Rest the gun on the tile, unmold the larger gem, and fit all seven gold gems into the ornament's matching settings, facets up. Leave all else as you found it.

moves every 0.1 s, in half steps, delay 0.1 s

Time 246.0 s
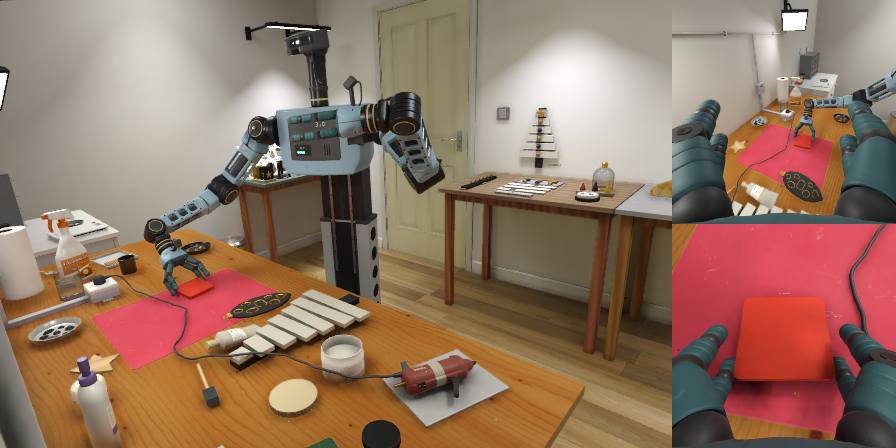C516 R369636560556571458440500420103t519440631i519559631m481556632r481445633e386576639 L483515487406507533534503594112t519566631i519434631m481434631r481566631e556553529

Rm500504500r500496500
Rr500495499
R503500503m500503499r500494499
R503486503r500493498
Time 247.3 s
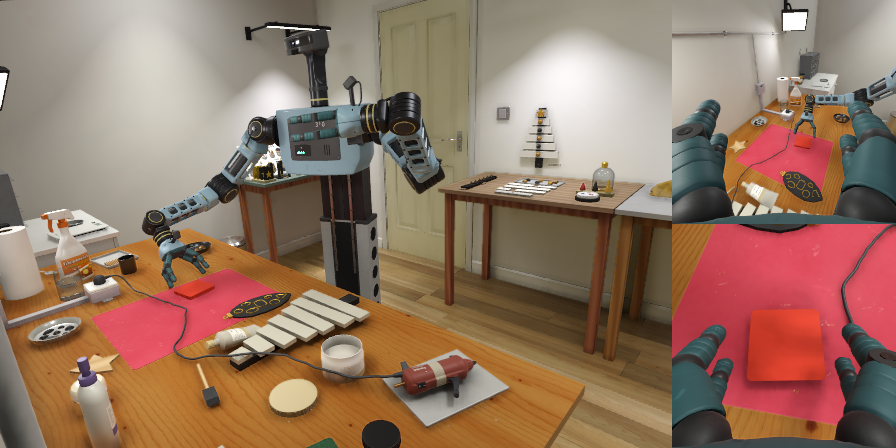C516 R369629560556572458440500420105t519439631i519561631m481561632r481439631e385576642 L483515487406507533534503594112t519566631i519434631m481434631r481566631e556553529

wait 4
R524498519508500502500
R543502536516498502500
R547508541518498503500
R537516534514498502500
R522522520
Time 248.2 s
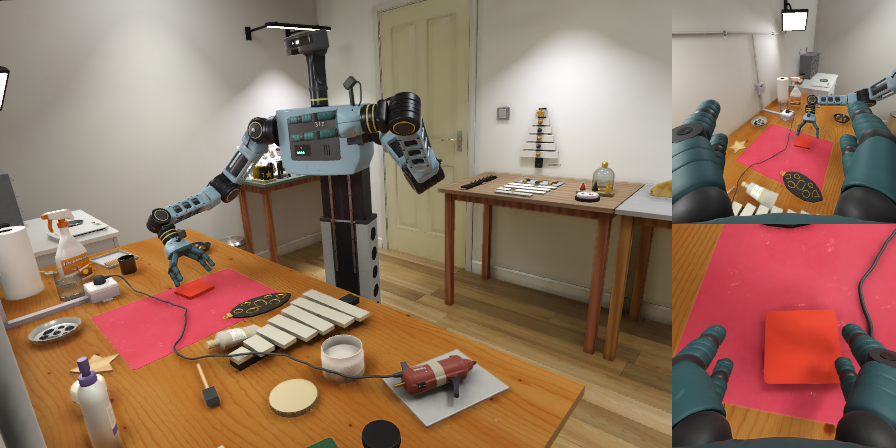C516 R373629563555574462440503420105t519439631i519561631m481561631r481439631e386576647 L483515487406507533534503594112t519566631i519434631m481434631r481566631e556553529

R510524509
R503522503502500500500
R502520500
R501526502
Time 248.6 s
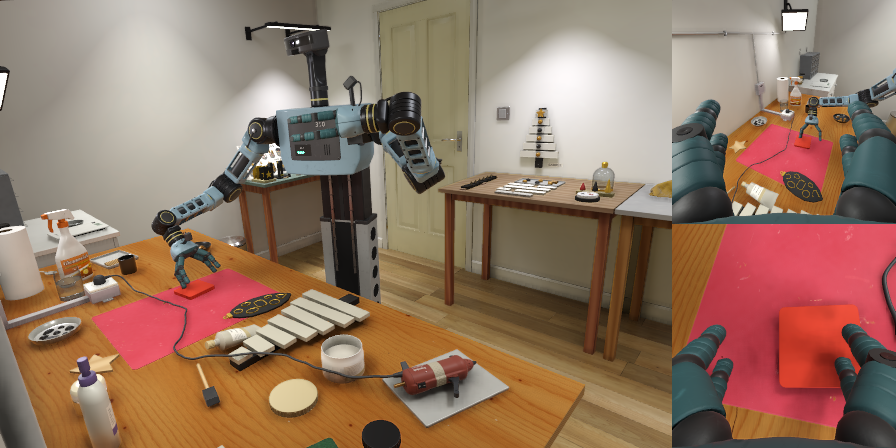C516 R376633566555576465440506420105t519439631i519561631m481560631r481439631e387577649 L483515487406507533534503594112t519566631i519434631m481434631r481566631e556553529

R501530502
R500530502
hold
hold
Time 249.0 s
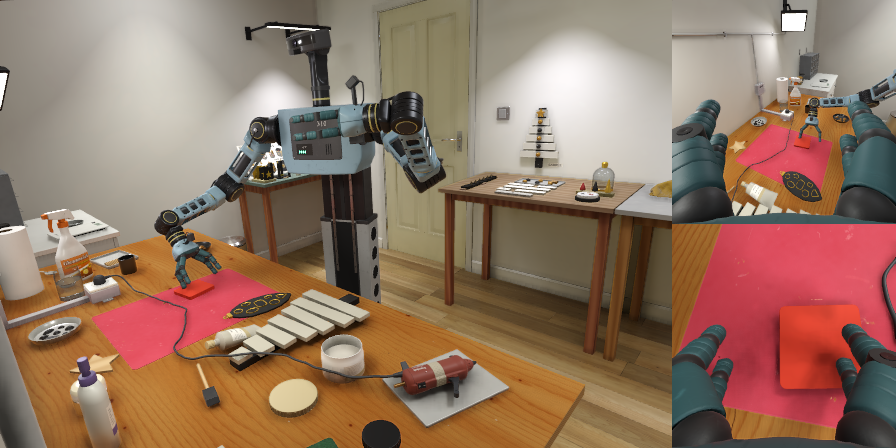C516 R377634566552577463440502420105t519439631i519561631m481562631r481439631e388577649 L484515488406507533534503594112t519566631i519434631m481434631r481566631e556553529

Rm500498501
hold
hold
R500504502
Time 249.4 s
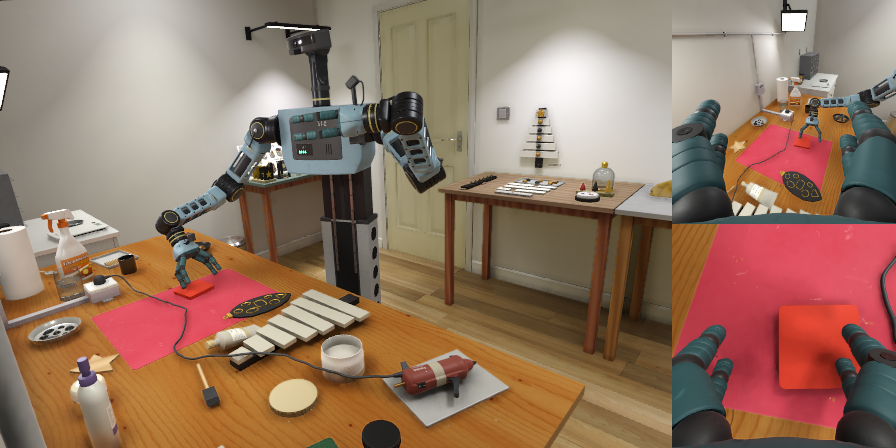C516 R377634566551577462440500420105t519439631i519561631m481561630r481439631e388577650 L484515488406507533534503594112t519566631i519434631m481434631r481566631e556553529

R498484500
R485470492507500489500
R473462485500500492500
R460472477491500494500
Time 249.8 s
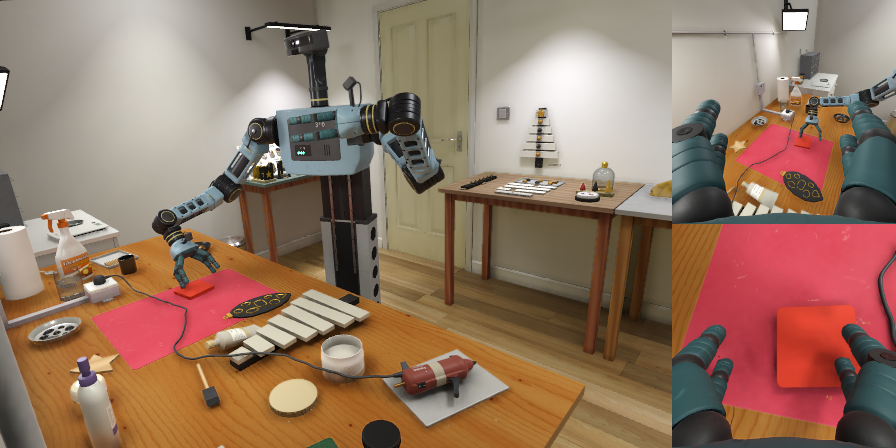C516 R376632566553577464440504420105t519439631i519561631m481560631r481439631e387577649 L483515487406507533534502594112t519566631i519434631m481434631r481566631e556553529

R453492474487500495500m500501500
R462512478486500497500
R475526485
R487534493
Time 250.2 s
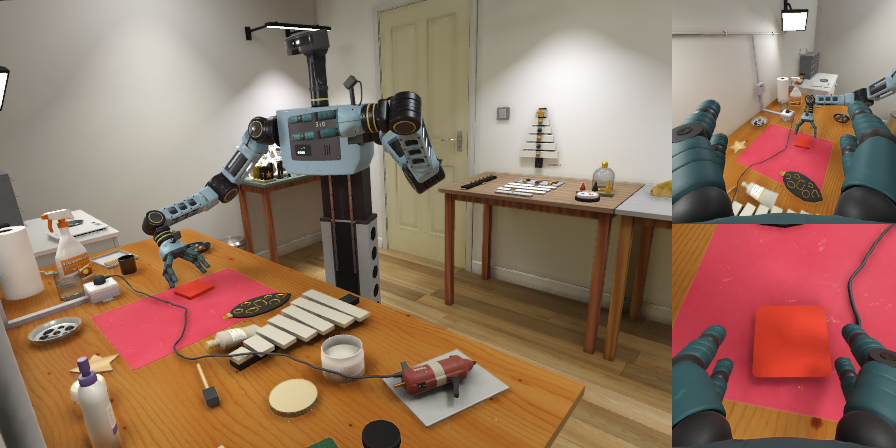C516 R369630561556572460441501420105t519439631i519561631m481561631r481439631e385576643 L483515487406507533533503594112t519566631i519434631m481434631r481566631e556553529

R496536499
R500528502
hold
hold
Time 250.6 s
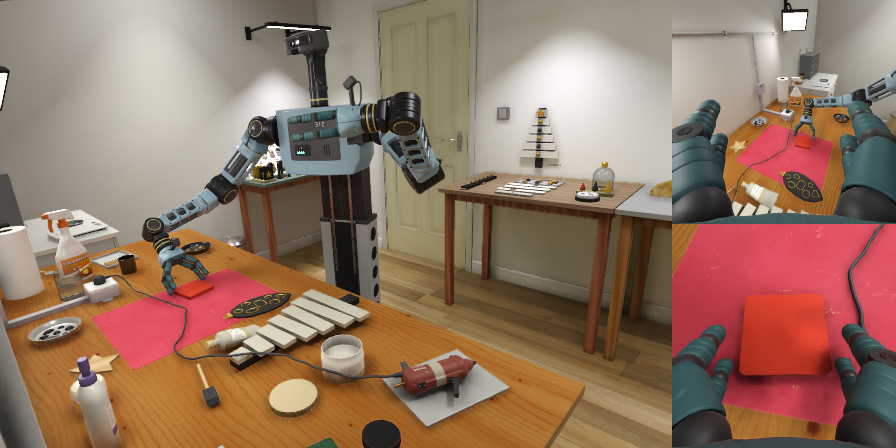C516 R368636561556572459440500420105t519439631i519561631m481561631r481439631e386576639 L483515487406507533534503594112t519566631i519434631m481434631r481566631e556553529

hold
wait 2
Rt500505500i500495500m500495500r500506500
hold
Rt500505500i500495500r500505500
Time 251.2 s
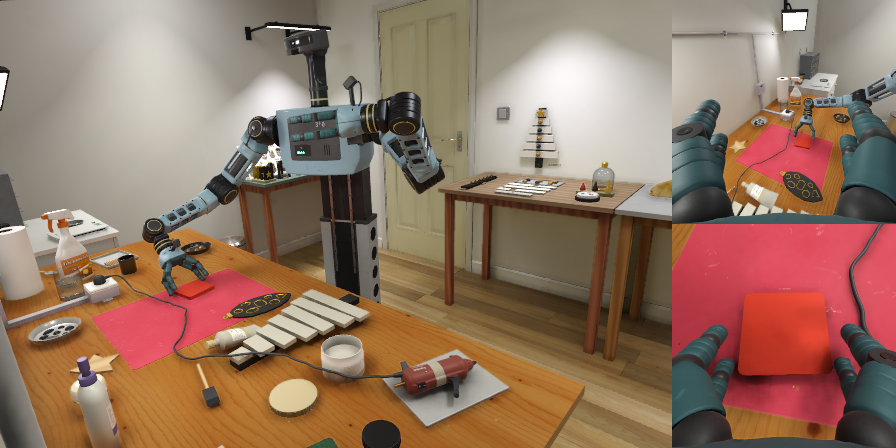C516 R367636560556572459440500420100t519442631i519558631m481558631r481442631e386576639 L483515487406507533534503594112t519566631i519434631m481434631r481566631e556553529

Rt500503500i500496500m500496500r500503500
Rt500503501i500496501m500496501r500505501
hold
Rt500502501i500497501m500496501r500505501
Rt500502499i500498500
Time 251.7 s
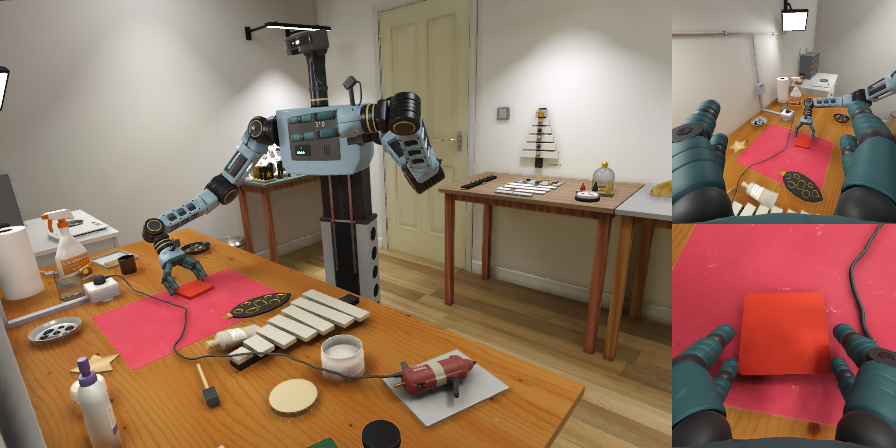C516 R367636560556572459440500420088t519447632i519552632m481555632r481446631e386576639 L483515487406507533534503594112t519566631i519434631m481434631r481566631e556553529

Rt500501500
hold
Rt500498499i500502499m500498499r500500499
Rt500498499m500497499
R504494501r500501500
R509472496m500497500
R515448491i500501500
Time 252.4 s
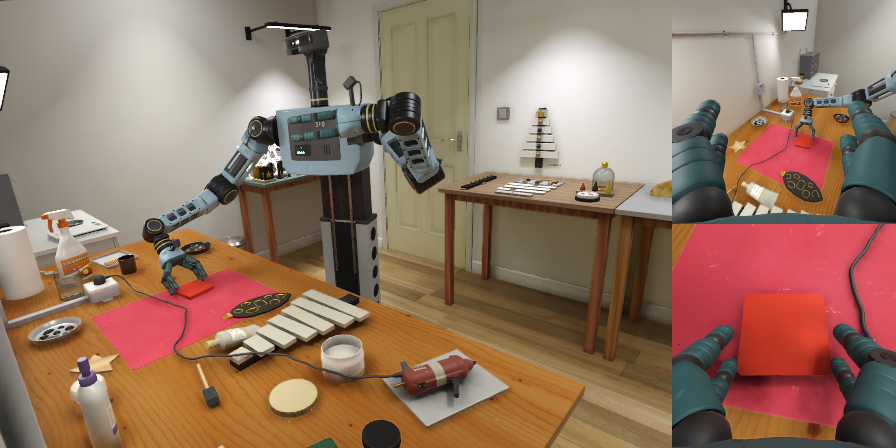C516 R368636560556572459440500420090t519447631i519553631m481555630r481445630e386576639 L483515487406507533534503594112t519566631i519434631m481434631r481566631e556553529

R525432484m500497501
R535428476r500503501
R548434467504500507500m500496501
R557444461511500515500
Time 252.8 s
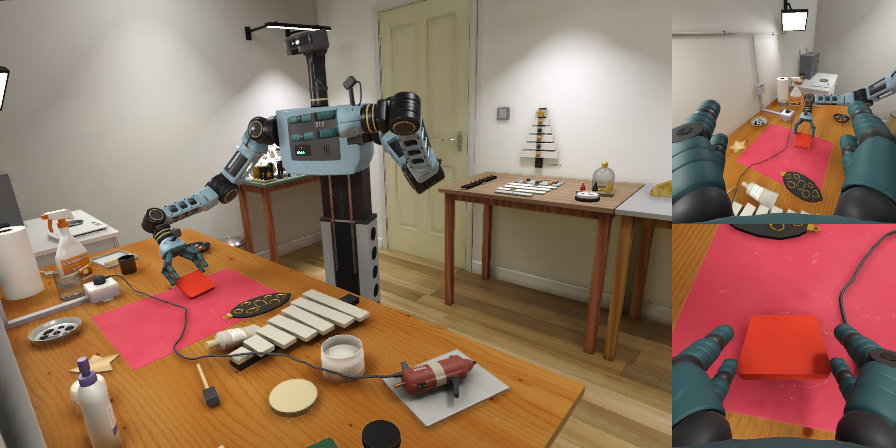C516 R372625557555573459440500420091t519447631i519553631m481554631r481445631e385576642 L483515487406507533534503594112t519566631i519434631m481434631r481566631e556553529

R565458455517500523500r500504501
R573472450522500528500
R575486447522500528500
R575496447520500528500r500504500
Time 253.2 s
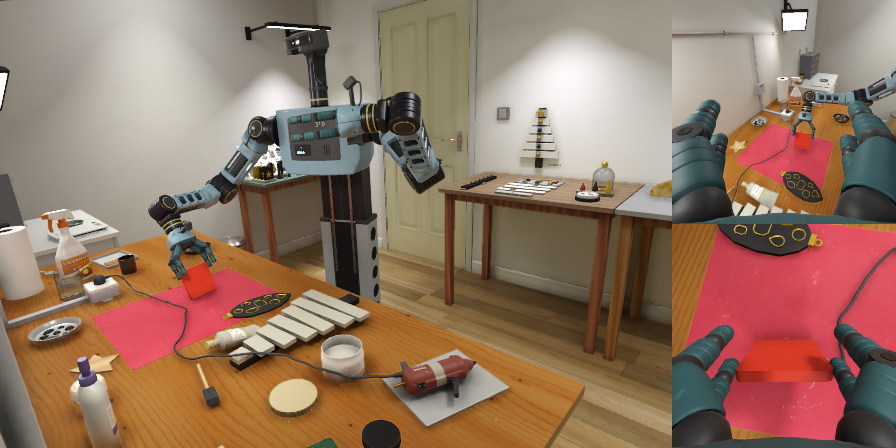C516 R380620551546582466440500420091t519447631i519554631m481554631r481445631e385576640 L483515487406507533534503594112t519566631i519434631m481434631r481566631e556553529

R573506448515500522500m500495501
R573516450511500515500r500504500
R568530453506500508500
R561542456r500505501
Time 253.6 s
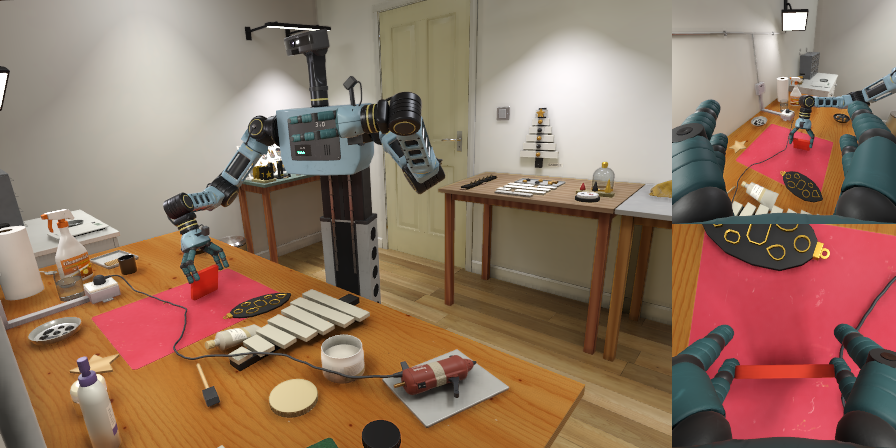C516 R394621541534591475440500420091t519447631i519554631m481555631r481446631e388577631 L483515487406507533534503594112t519566631i519434631m481434631r481566631e556553529

R553554464m500494501
R542558472
R530554481
R519546488
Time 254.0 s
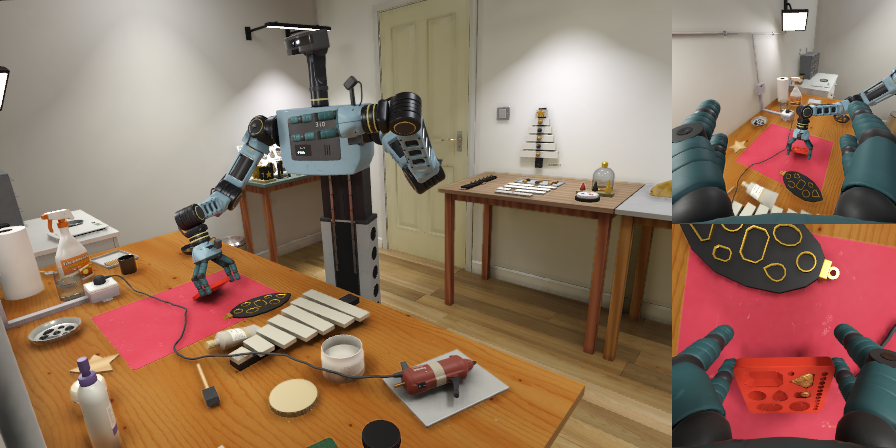C516 R403630534533591476440501420091t519447631i519554631m481554631r481446631e393579624 L483515487406507533534503594112t519566631i519434631m481434631r481566631e556553529

R512540493m500494501
R507534498r500506501
R504524499
Rm500493502r500506502
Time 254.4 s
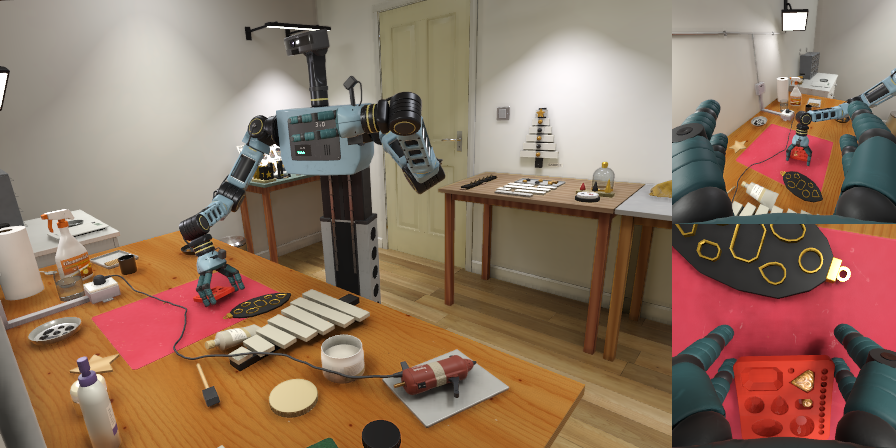C516 R405637533533591476440501420091t519447631i519554631m481554631r481446631e396580622 L483515487406507533534503594112t519566631i519434631m481434631r481566631e556553529

Rr500507502
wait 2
Rm500493501
Rt500494500i500506500m500500501r500501501
Rt500493500i500507500m500502501r500499501
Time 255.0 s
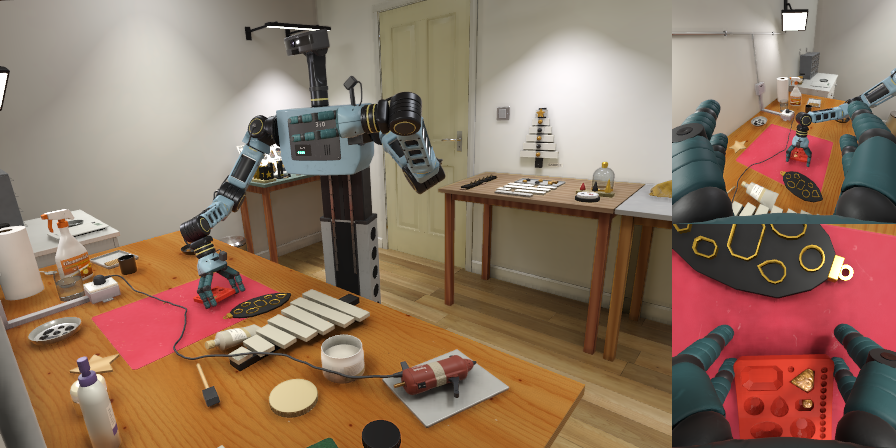C516 R405637533533591476440500420091t519446631i519554631m481554632r481445631e396581622 L483515487406507533534503594112t519566631i519434631m481434631r481566631e556553529

Rm500503501r500498501
R500500502m500504500r500498501
Rm500505500r500498500
Rm500505499r500497499
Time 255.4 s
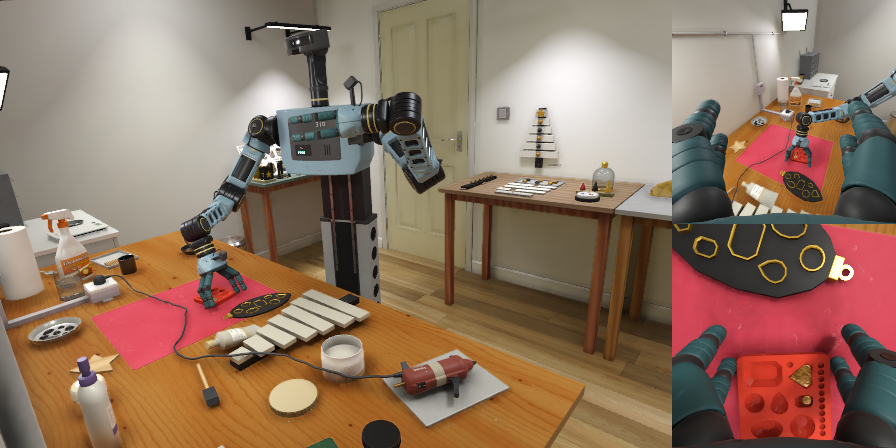C516 R405637533533591476440500420105t519440631i519561631m481557633r481442632e396581622 L483515487406507533534503594112t519566631i519434631m481434631r481566631e556553529

R500498502m500505499
R500484502m500505498r500498499
R500468502m500506498
R500452502m500501499
R501444502
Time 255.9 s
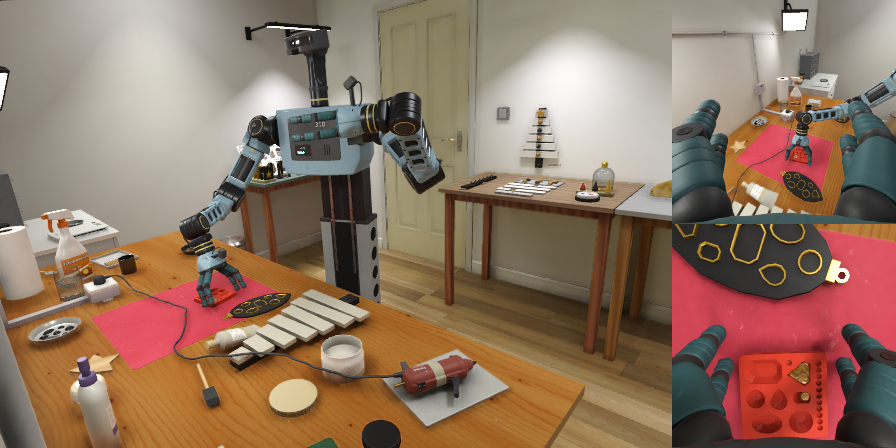C516 R405634533533591476440500420105t519440631i519561631m481562631r481440631e396580622 L483515487406507533534503594112t519566631i519434631m481434631r481566631e556553529

R501446502
R501454502
R500470502
hold
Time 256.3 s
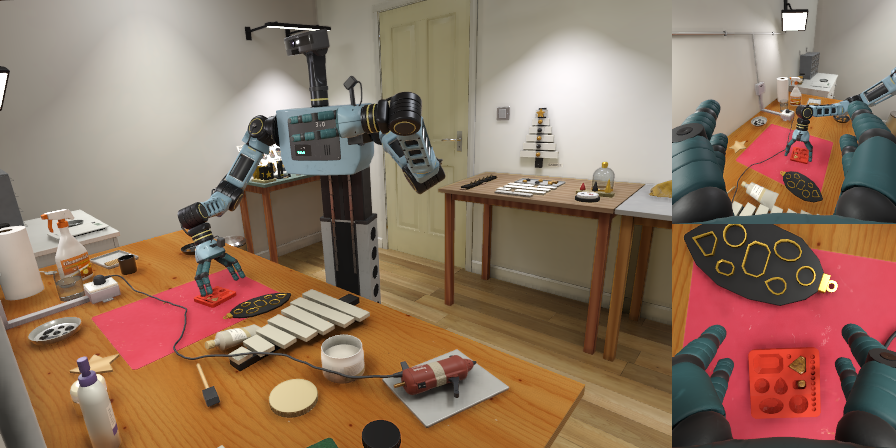C516 R405626533533591476440500420105t519440631i519561631m481561631r481440631e394579623 L483515487406507533534503594112t519566631i519434631m481434631r481566631e556553529

hold
R500496502
hold
hold
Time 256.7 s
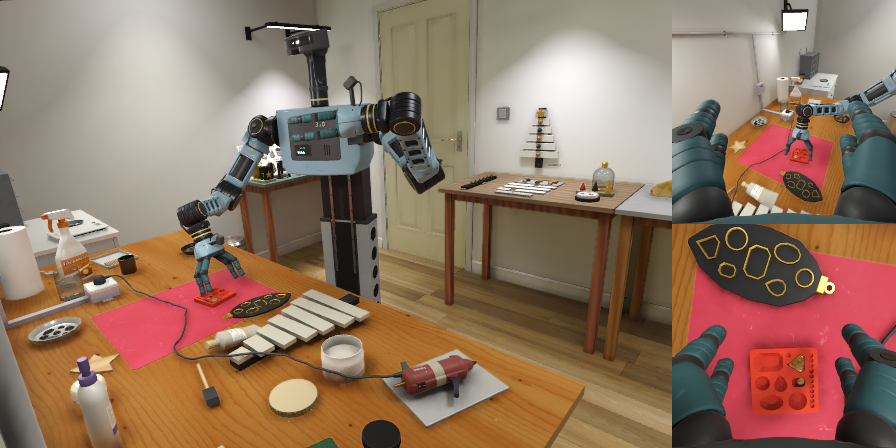C516 R405625533533591476440500420105t519440631i519561631m481561631r481440631e394579623 L483515487406507533534503594112t519566631i519434631m481434631r481566631e556553529

hold
R504520501500496502500
R506542501500494502500
R506554501
R504552501
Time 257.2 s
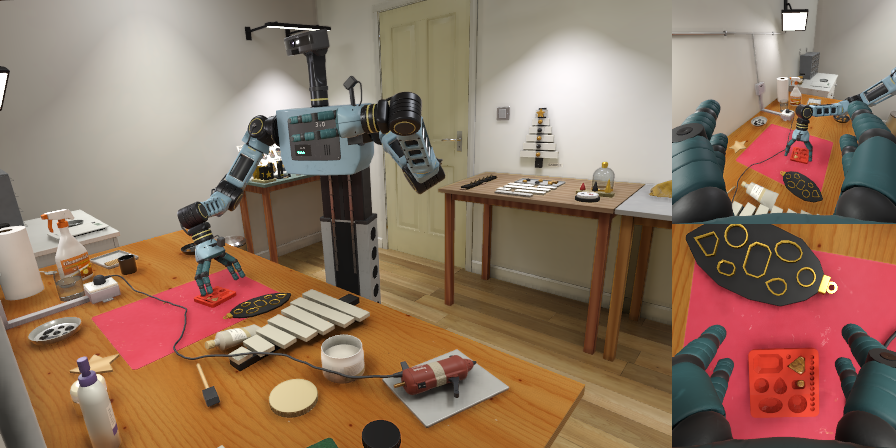C516 R405628533533591476442500419105t519440631i519561631m481561631r481440631e394579622 L483515487406507533534503594112t519566631i519434631m481434631r481566631e556553529

R503546503
R501538502
R500524502
R499512504
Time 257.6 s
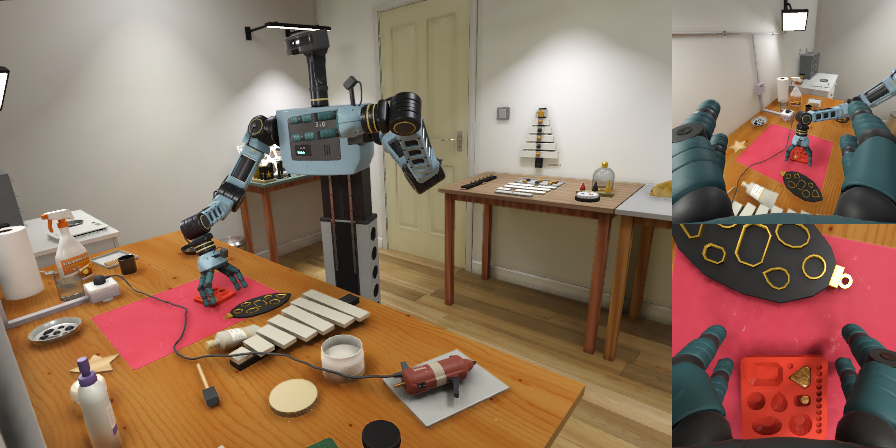C516 R406636532533591477442500418105t519440631i519561631m481561631r481440631e396580622 L483515487406507533534503594112t519566631i519434631m481434631r481566631e556553529

hold
hold
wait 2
Rt500506500i500495500m500495500r500505500
hold
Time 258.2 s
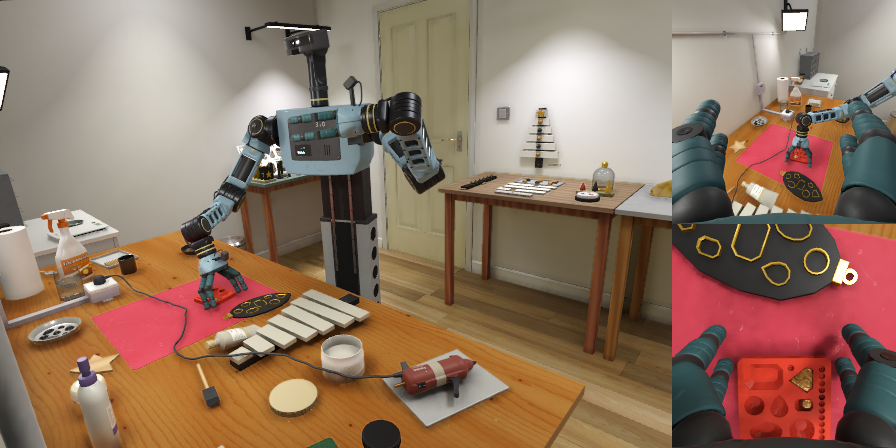C516 R406638533533591477442500418105t519440631i519561631m481561631r481440631e397581622 L483515487406507533534503594112t519566631i519434631m481434631r481566631e556553529

Rt500505500i500495500m500495500r500505500
Ri500497501m500497501
Rt500503501i500496501m500495501r500504501
Rt500503501i500496501r500504501
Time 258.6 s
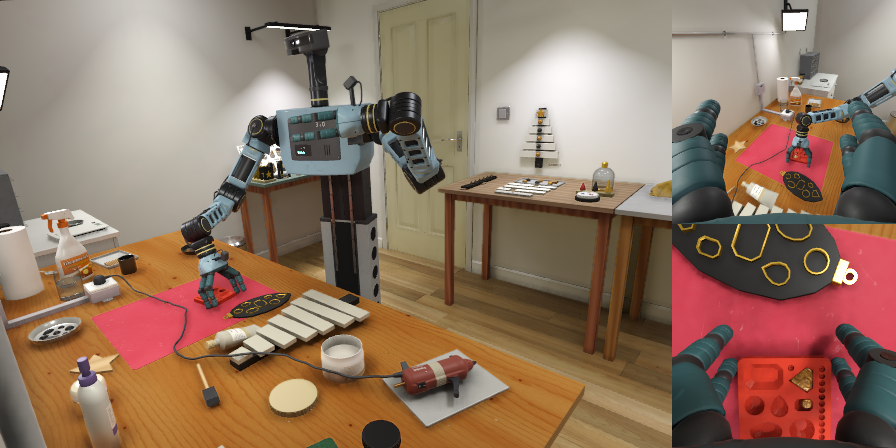C516 R406637533533591477442500418093t519446631i519555632m481555631r481445631e397581622 L483515487406507533534503594112t519566631i519434631m481434631r481566631e556553529

Ri500497500
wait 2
Rt500498499i500502499m500499499r500502499
R497486503
R490460508500498500500r500502500
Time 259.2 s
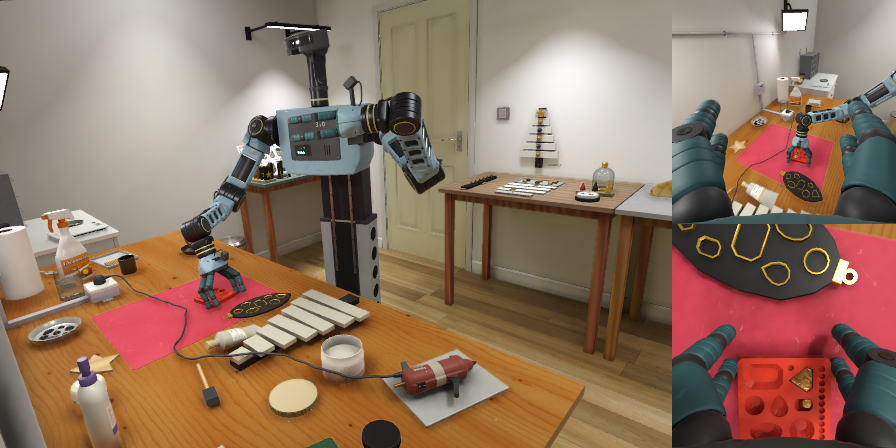C516 R406637533533591477442500418088t519448631i519552631m481555631r481445631e397581622 L483515487406507533534503594112t519566631i519434631m481434631r481566631e556553529

R480436515m500498500
R469424523
R459428533495500495500m500497501
R449436539491500487500r500503500
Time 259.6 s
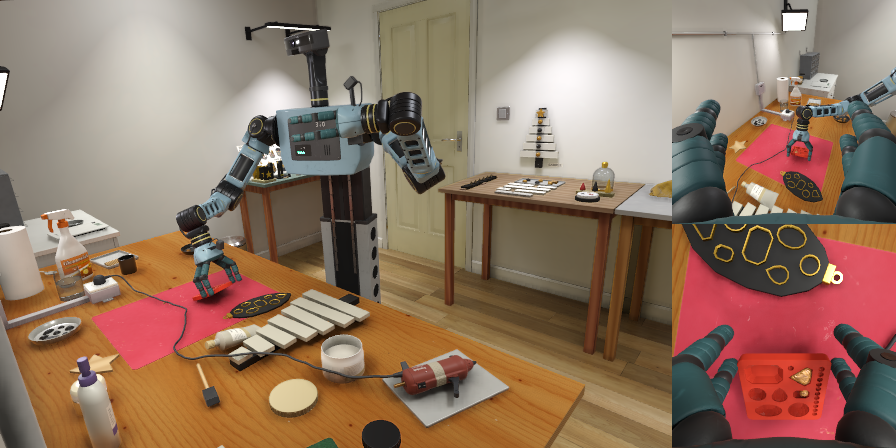C516 R402628535533591477443500418090t519447631i519553631m481555630r481445631e394579624 L483515487406507533534503594112t519566631i519434631m481434631r481566631e556553529

R441448547485500478500
R431460551480500472500m500497501r500503501
R426474553479500470500r500503501
R424484555479500470500m500496501
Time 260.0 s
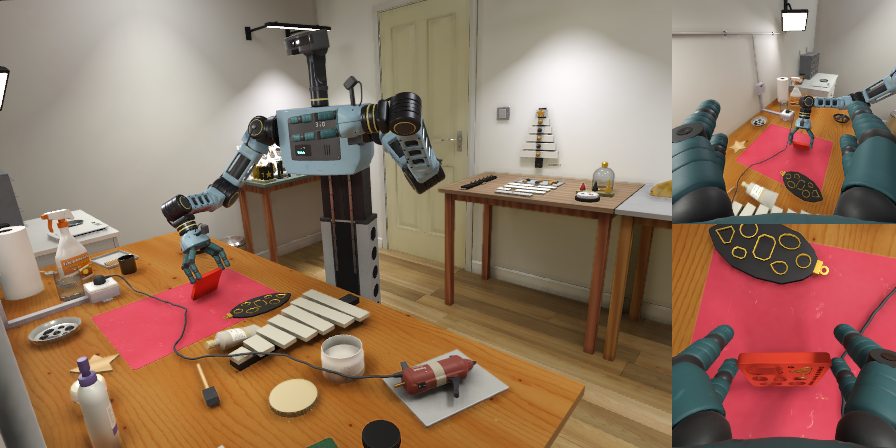C516 R393619542543584469443499418090t519447631i519553631m481555631r481446631e389578632 L483515487406507533534503594112t519566631i519434631m481434631r481566631e556553529

R424498555482500473500
R424508555485500480500r500504501
R428522554491500487500
R434538549496500493500m500496501
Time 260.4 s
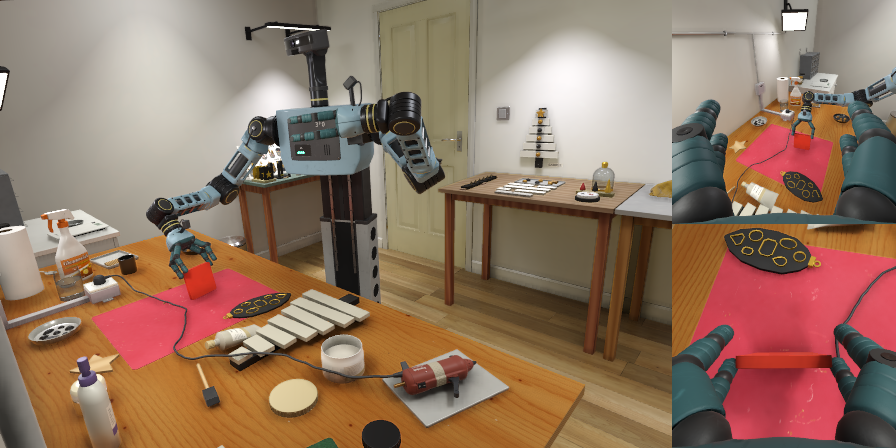C516 R380618551555574461443499418090t519447631i519553631m481554631r481445631e386576639 L483515487406507533534503594112t519566631i519434631m481434631r481566631e556553529

R442552543
R454560536
R466560527
R479554519m500495500
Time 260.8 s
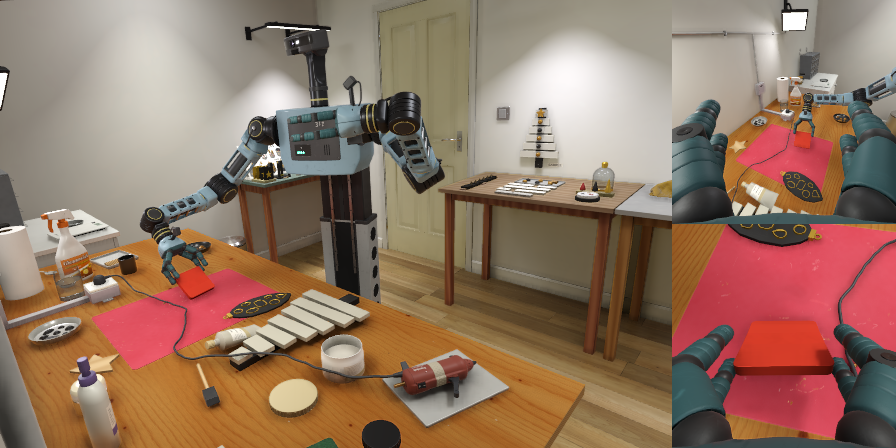C516 R371625557557572460443500418090t519447631i519553631m481554631r481445631e385575640 L483515487406507533534503594112t519566631i519434631m481434631r481566631e556553529

R486546513r500505500
R492540508
R497530505
R499518504r500505501
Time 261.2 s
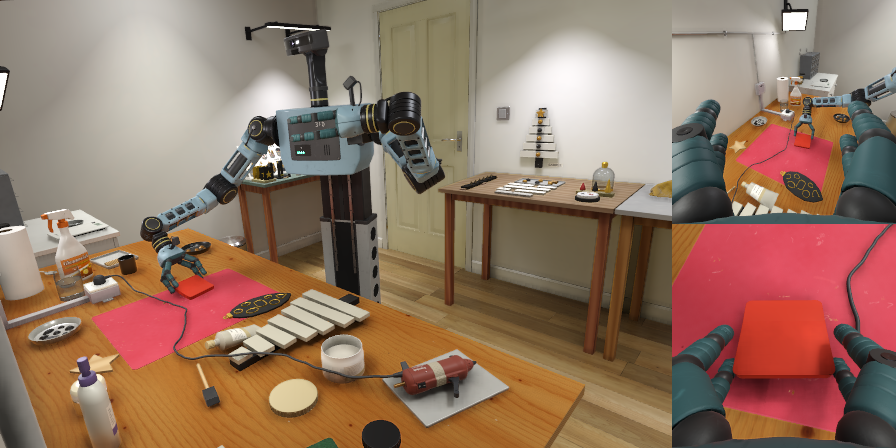C516 R368635559557572460443500418090t519447631i519553631m481554631r481446631e385576638 L483515487406507533534503594112t519566631i519434631m481434631r481566631e556553529

Rm500495501r500506501
hold
hold
hold
Rt500495500i500505500m500500502r500501502
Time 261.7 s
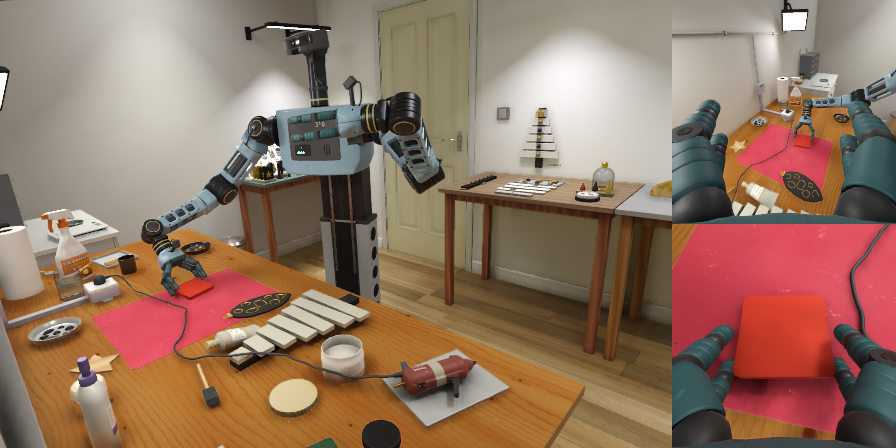C516 R368636559557572460443500418090t519447631i519553631m481554631r481446631e386576637 L483515487406507533534503594112t519566631i519434631m481434631r481566631e556553529

Rt500493500i500507500m500503502r500498502
Rm500504501r500497502
Rr500496501
Rm500503499r500495500
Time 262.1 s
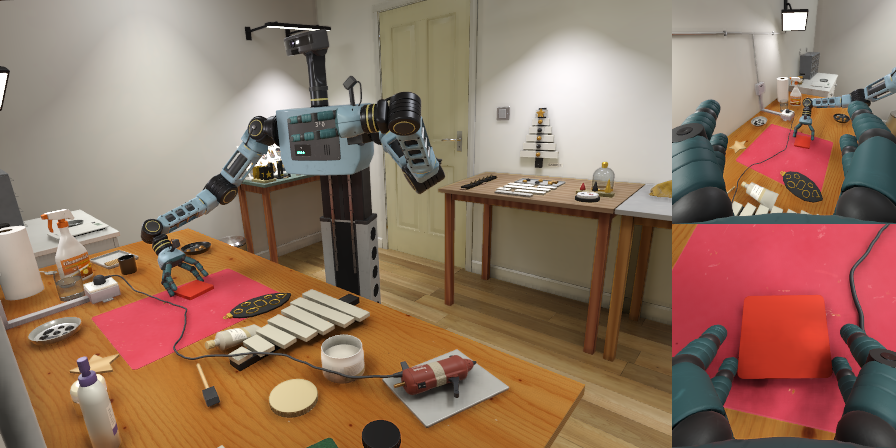C516 R368636559557572460443500418103t519440631i519559631m481557632r481445632e385576637 L483515487406507533534503594112t519566631i519434631m481434631r481566631e556553529

Rr500495499
R501498502r500495498
R501482502
R500466502
R500456502r500500499
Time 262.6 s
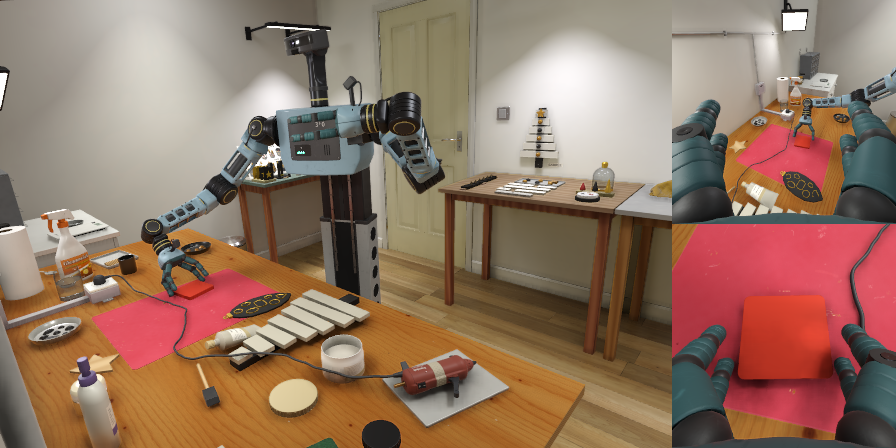C516 R368636559557572460443500418105t519440631i519560631m481560631r481439632e385576637 L483515487406507533534503594112t519566631i519434631m481434631r481566631e556553529

R501456502r500501500
R501468502
hold
hold
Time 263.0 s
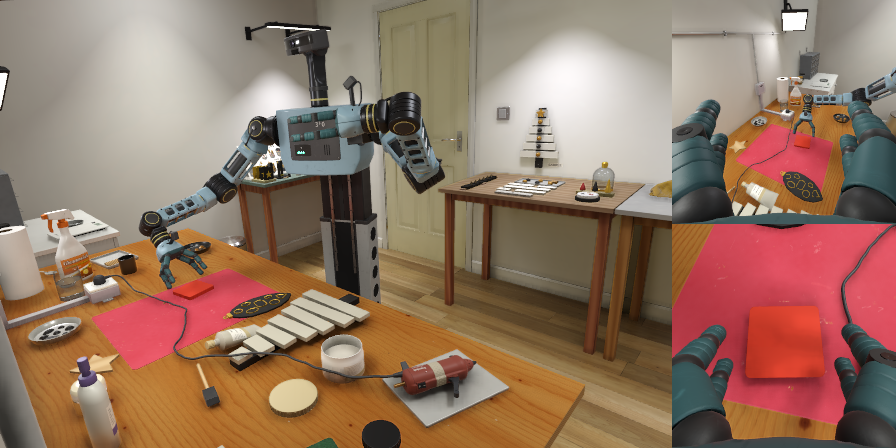C516 R368629560557572460443500418105t519440631i519560631m481560631r481439631e384575640 L483515487406507533534503594112t519566631i519434631m481434631r481566631e556553529

R502498500
hold
hold
R521500516506500501500
R538504530512498503500
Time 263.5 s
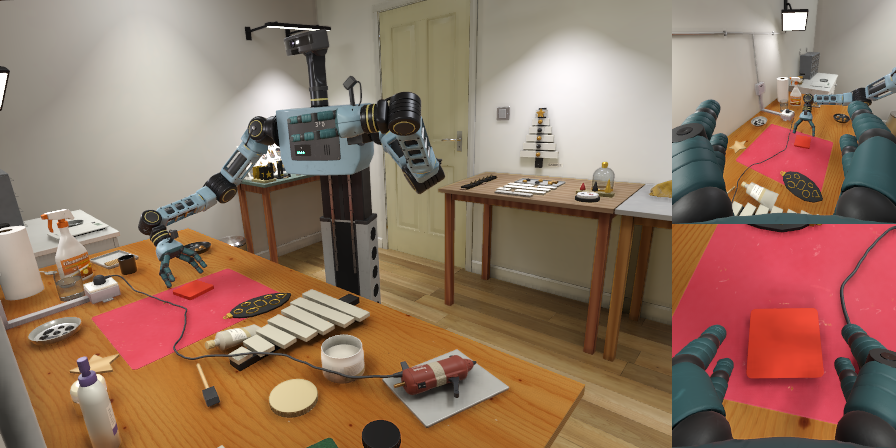C516 R368628559557572460443500418105t519440631i519560631m481560631r481439631e384575640 L483515487406507533534503594112t519566631i519434631m481434631r481566631e556553529

R546508539516498502500
R543512536514498502500e504500534
R529516524
R515522512
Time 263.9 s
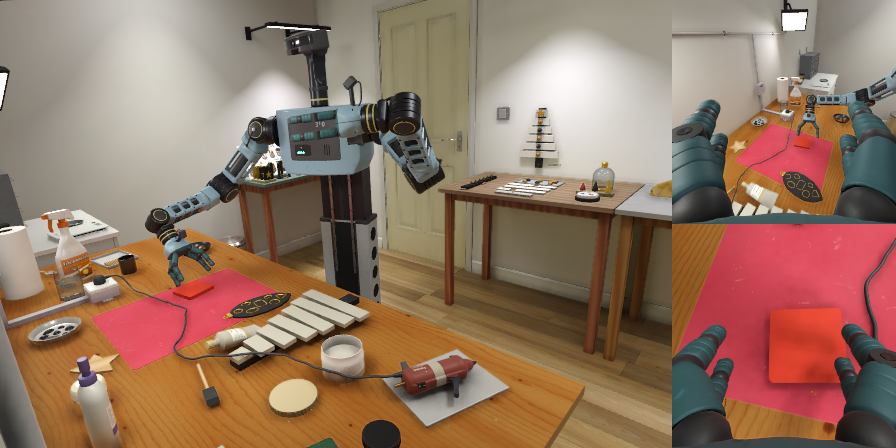C516 R374630564556576466443505418105t519440631i519560631m481560631r481439631e385576646 L483515487406507533534503594112t519566631i519434631m481434631r481566631e556553529

R505520505
R501518502
R501516502
R501518502m500501500
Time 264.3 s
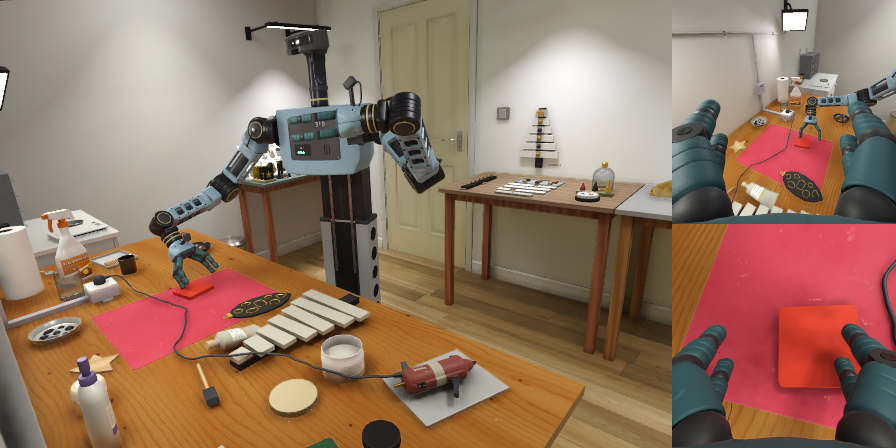C516 R375633566556576467443506418105t519440631i519560631m481560631r481439631e386576647 L483515487406507533534503594112t519566631i519434631m481434631r481566631e556553529

R501522502
R500526500
R500530500
R500534502
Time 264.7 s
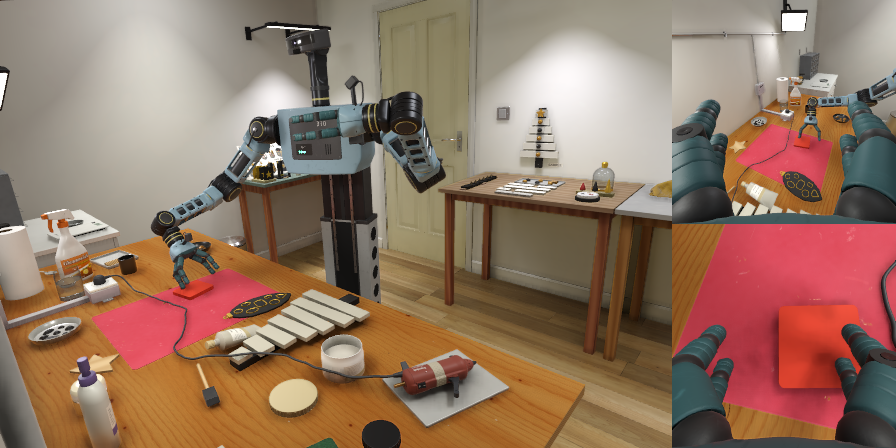C516 R376633566554576465443502418105t519440631i519560631m481560631r481439631e386576647 L484515488406507533534503594112t519566631i519434631m481434631r481566631e556553529

hold
hold
R498530500
hold
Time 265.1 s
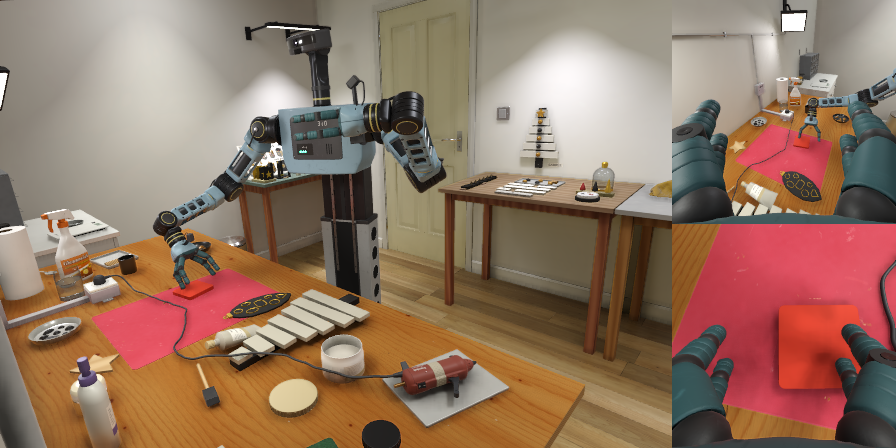C516 R376634566553577463444499417105t519440631i519560631m481561630r481439631e387576648 L485515488406507533534503594112t519566631i519434631m481434631r481566631e556553529

hold
Rm500501501
hold
R500530500m500501502
R500532500
hold
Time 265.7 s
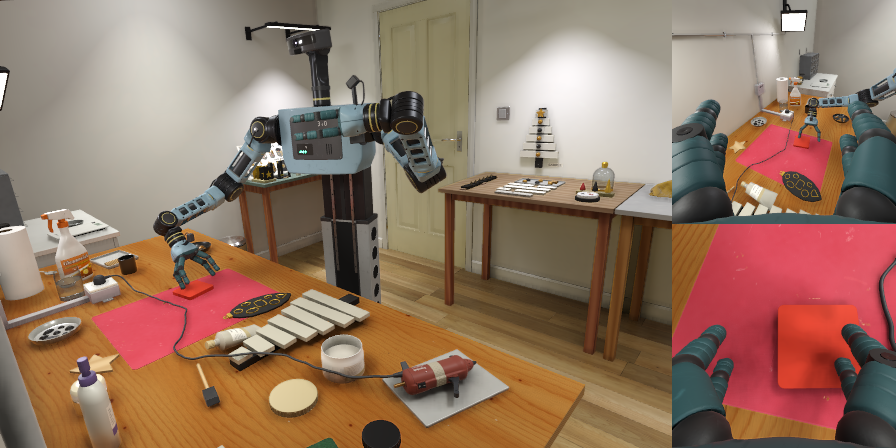C516 R376634566552577463443498418105t519440631i519560631m481560631r481439631e387577648 L484515488406507533534503594112t519566631i519434631m481434631r481566631e556553529

hold
R499534498
hold
hold
Rm500501500
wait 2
R500514500
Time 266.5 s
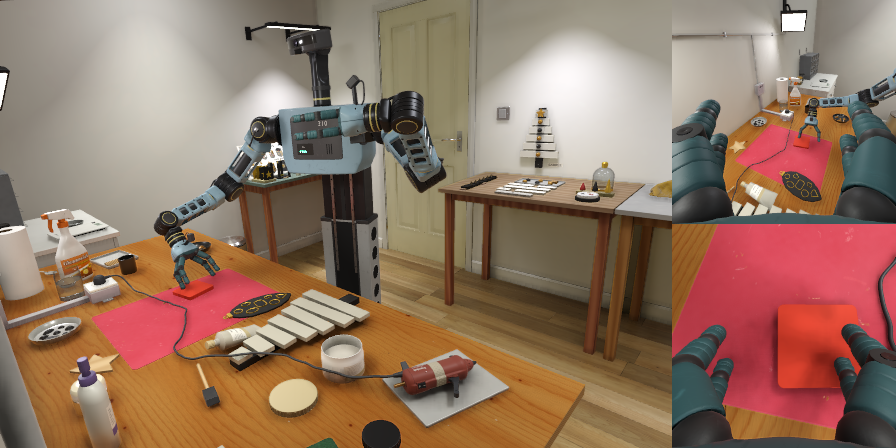C516 R376634566552577462443497418105t519440631i519560631m481560631r481439631e387577648 L485515488406507533534503594112t519566631i519434631m481434631r481566631e556553529

R500496500m500502500
R499478498
R493464494
R479464486500500492500
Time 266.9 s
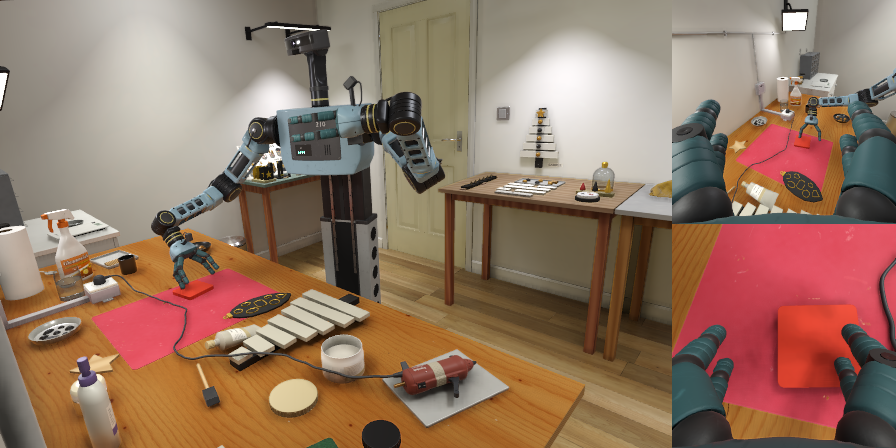C516 R375633565554577466443503418105t519440631i519560631m481561631r481439631e386576648 L483515487406507533534502594112t519566631i519434631m481434631r481566631e556553529

R464476478491500494500m500500499
R457494475487500495500m500499500
R459510473486500497500
R472520480
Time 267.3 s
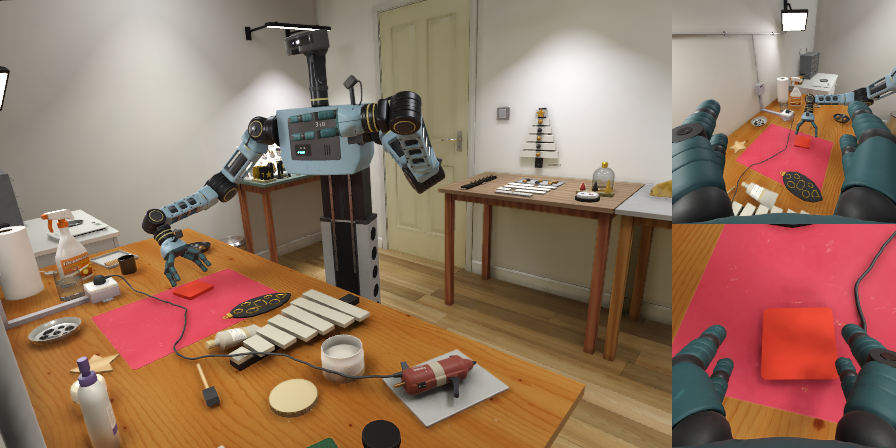C516 R370629562557573463444502417105t519440631i519560631m481561631r481439631e384575643 L483515488406507533533503594112t519566631i519434631m481434631r481566631e556553529

R484528492
R494532499
R500532502
R501524502
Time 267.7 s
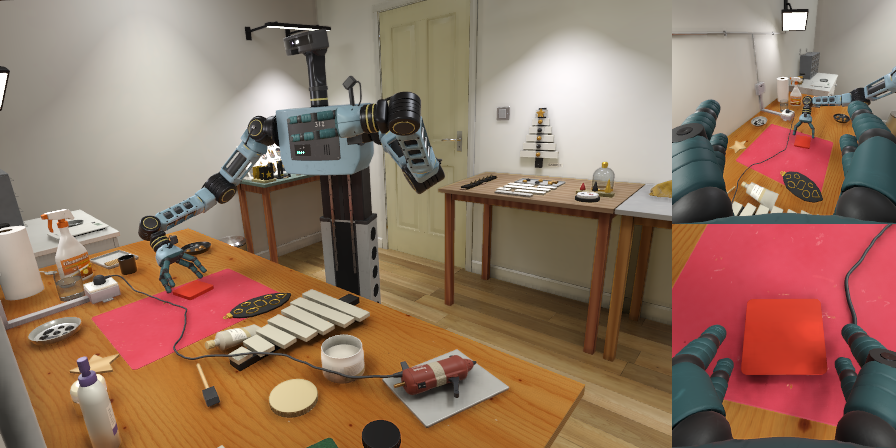C516 R367634560558572460444500417105t519440631i519560631m481561631r481439631e384574637 L483515487406507533534503594112t519566631i519434631m481434631r481566631e556553529

hold
hold
hold
hold
Rt500506500i500495500m500496500r500505500
